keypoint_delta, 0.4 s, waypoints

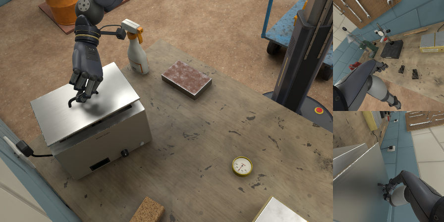R -282 582 478, -54 73 -42, 51 -10 -85, 1, tips 15 36 125, 24 49 125, 6 55 125, -10 43 56, -22 42 51. L 561 488 356, 0 100 0, -5 0 100, 96, tips 15 12 123, 21 -106 124, 4 -106 125, -13 -107 122, -28 -104 102. Camera 827, -8 81 58, 100 9 0

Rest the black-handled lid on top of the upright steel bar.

R500500500491503515509499486t500492500i500514501m500510501r500500503l500498503 L500500500
